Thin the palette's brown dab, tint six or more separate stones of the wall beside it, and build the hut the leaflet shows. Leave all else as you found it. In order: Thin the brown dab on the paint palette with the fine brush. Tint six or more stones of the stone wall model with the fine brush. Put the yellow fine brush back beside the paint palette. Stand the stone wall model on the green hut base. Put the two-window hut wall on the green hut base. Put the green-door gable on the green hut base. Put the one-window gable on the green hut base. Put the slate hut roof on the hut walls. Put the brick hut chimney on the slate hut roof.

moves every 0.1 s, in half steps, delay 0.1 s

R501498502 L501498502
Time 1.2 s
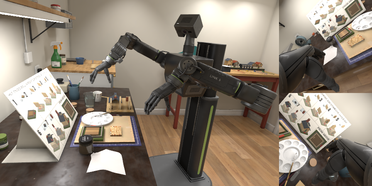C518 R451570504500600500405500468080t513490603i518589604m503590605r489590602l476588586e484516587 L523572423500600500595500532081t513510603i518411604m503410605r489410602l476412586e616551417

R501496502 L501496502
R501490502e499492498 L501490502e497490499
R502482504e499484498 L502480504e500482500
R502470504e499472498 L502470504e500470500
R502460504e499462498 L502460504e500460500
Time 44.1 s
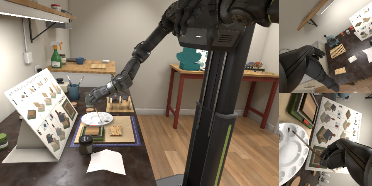C518 R446591479441567545439500420002t513532605i520547605m506546606r492534553l482534548e505531545 L529498352500600500592500539081t513510603i518411604m503410605r489410602l476412586e622477352

R501500502
hold
hold
hold
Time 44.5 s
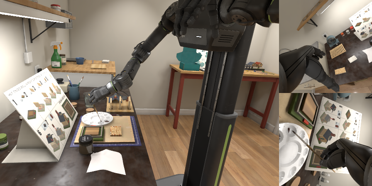C518 R446592479441567545439500420002t513532605i520547605m506546606r492534553l482534548e505531545 L529498351500600500592500539081t513510603i518411604m503410605r489410602l476412586e622477352

hold
hold
hold
hold
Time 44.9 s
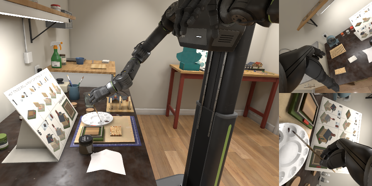C518 R446592479441567545439500420002t513532605i520547605m506546606r492534553l482534548e505531545 L529498351500600500592500539081t513510603i518411604m503410605r489410602l476412586e622477352

hold
hold
hold
hold
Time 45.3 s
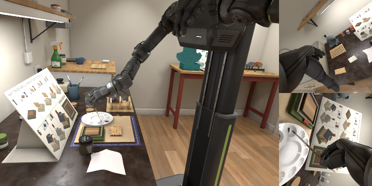C518 R446592479441567545439500420002t513532605i520547605m506546606r492534553l482534548e505531545 L529498351500600500592500539081t513510603i518411604m503410605r489410602l476412586e622477352

hold
hold
R500506504
R499512507
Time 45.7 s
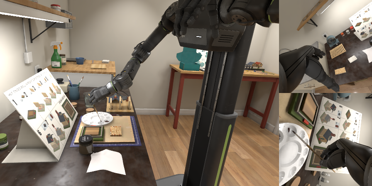C518 R446592479441567545439500420002t513532605i520547605m506546606r492534553l482534548e505531545 L529498351500600500592500539081t513510603i518411604m503410605r489410602l476412586e622477352

R499516507
R500514504
R503510501
R505506497
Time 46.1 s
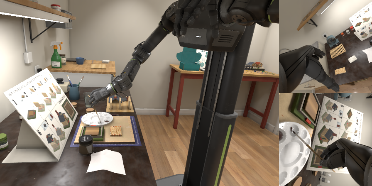C518 R446594480441567545439500420002t513532605i520547605m506546606r492534553l482534548e506532544 L529498351500600500592500539081t513510603i518411604m503410605r489410602l476412586e622477352

R506502495
R507500492
R504498494
R499498498
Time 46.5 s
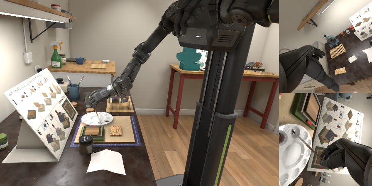C518 R446594479441567545439500420002t513532605i520547605m506546606r492534553l482534548e506532543 L529498351500600500592500539081t513510603i518411604m503410605r489410602l476412586e622477352

R496498506
R495500512
R497500513
hold
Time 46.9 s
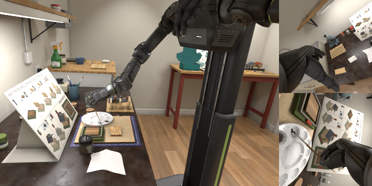C518 R446595479441567545439500420002t513532605i520547605m506546606r492534553l482534548e506532544 L529498351500600500592500539081t513510603i518411604m503410605r489410602l476412586e622477352

R502498504
R504498498
R504494496
R503490496
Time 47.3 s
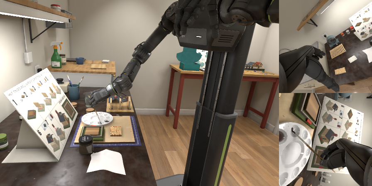C518 R446594479441567545439500420002t513532605i520547605m506546606r492534553l482534548e506532544 L529498352500600500592500539081t513510603i518411604m503410605r489410602l476412586e622477352

R502484499
R503482505
R511484517
R522488529
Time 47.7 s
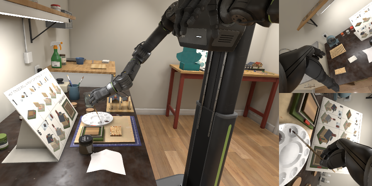C518 R446592479441567545439500420002t513532605i520547605m506546606r492534553l482534548e506532544 L529498351500600500592500539081t513510603i518411604m503410605r489410602l476412586e622477352

R530494541e508484538
R532500542
R521512532
R509520518
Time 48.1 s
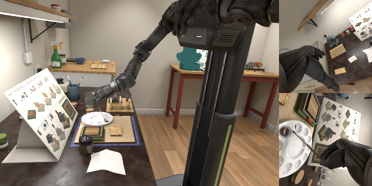C518 R451592485441567545439500420002t513532605i520547605m506546606r492534553l482534548e507529551 L529498352500600500592500539081t513510603i518411604m503410605r489410602l476412586e622477352

R504518504502500499500
R507512496
R511504499
R513500503
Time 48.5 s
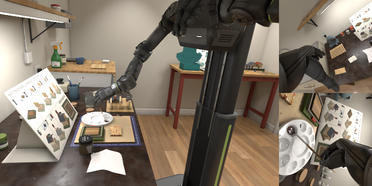C518 R451594485441567545439500420002t513532605i520547605m506546606r492534553l482534548e508530550 L529498351500600500592500539081t513510603i518411604m503410605r489410602l476412586e622477352

R507500510
R502500513
R495500512
R490498507
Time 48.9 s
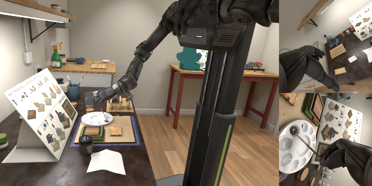C518 R452594487441567545440500420002t513532605i520547605m506546606r492534553l482534548e508530551 L529498352500600500592500539081t513510603i518411604m503410605r489410602l476412586e622477352

R491498500
R493498495
R500500491
R507500492
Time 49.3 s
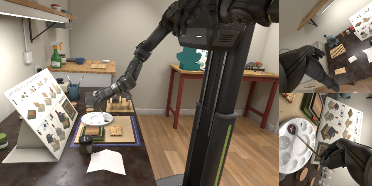C518 R450594486441567545439501420002t513532605i520547605m506546606r492534553l482534548e508530550 L529498352500600500592500539081t513510603i518411604m503410605r489410602l476412586e622477352

R512500496
R513498504
R509498509
R502498513
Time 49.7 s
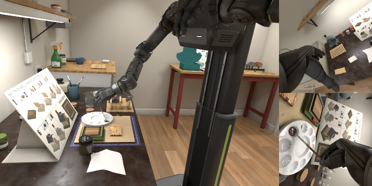C518 R452594486441567545439500420002t513532605i520547605m506546606r492534553l482534548e508530551 L529498351500600500592500539081t513510603i518411604m503410605r489410602l476412586e622477352

R496500511
R490500507
R491500500
R493498495
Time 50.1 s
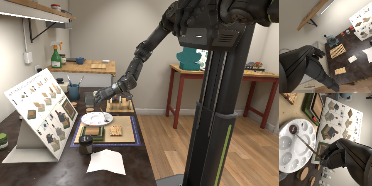C518 R451594487441567545439500420002t513532605i520547605m506546606r492534553l482534548e508530551 L529498352500600500592500539081t513510603i518411604m503410605r489410602l476412586e622477352

R500498491
R507498492
R512500496
R513500503
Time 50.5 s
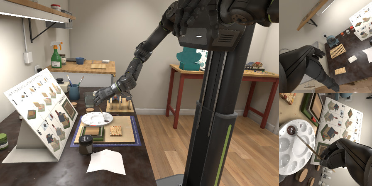C518 R451594485441567545439501420002t513532605i520547605m506546606r492534553l482534548e508531550 L529498351500600500592500539081t513510603i518411604m503410605r489410602l476412586e622477352

R507500510
R502498513
R497494508
R496488502
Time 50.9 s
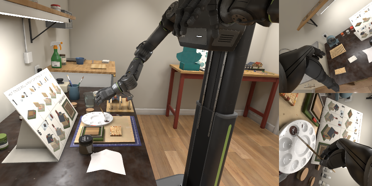C518 R452594487441567545440500420002t513532605i520547605m506546606r492534553l482534548e509530551 L529498352500600500592500539081t513510603i518411604m503410605r489410602l476412586e622477352

R497482499
R499480498
R500480500
R501484502
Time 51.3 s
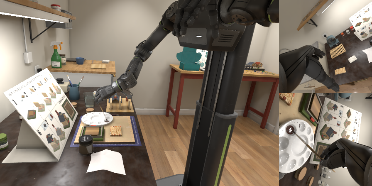C518 R452591486441567545440501420002t513532605i520547605m506546606r492534553l482534548e508529552 L529498351500600500592500539081t513510603i518411604m503410605r489410602l476412586e622477352

hold
R501494502
hold
hold
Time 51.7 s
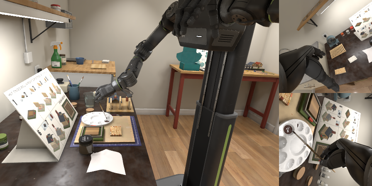C518 R451590486441567545440500420002t513532605i520547605m506546606r492534553l482534548e508529552 L529498352500600500592500539081t513510603i518411604m503410605r489410602l476412586e622477352

hold
R511494486497500499500
R522492469e497510481
R537492445e500520464
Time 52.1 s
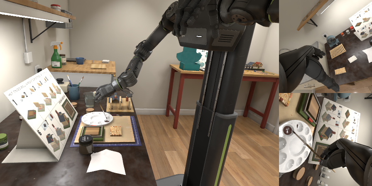C518 R453590484441567545439500420002t513532605i520547605m506546606r492534553l482534548e508530551 L529498352500600500592500539081t513510603i518411604m503410605r489410602l476412586e622477352

R549494428e503530449
R557496418e509536437
R558498415e522542433
R548498426e533542441
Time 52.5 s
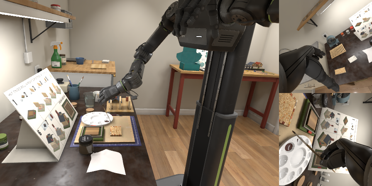C518 R460589472441567545439500420002t513532605i520547605m506546606r492534553l482534548e509535543 L529498351500600500592500539081t513510603i518411604m503410605r489410602l476412586e622477352

R539500444e540540451
R524498468
R514500484
hold
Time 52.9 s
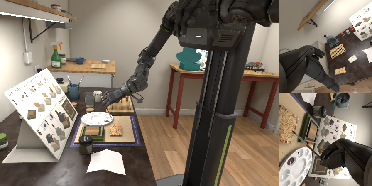C518 R465589465441567545439500420002t513532605i520547605m506546606r492534553l482534548e514540537 L529498351500600500592500539081t513510603i518411604m503410605r489410602l476412586e622477352

hold
hold
hold
R508510512e518508504
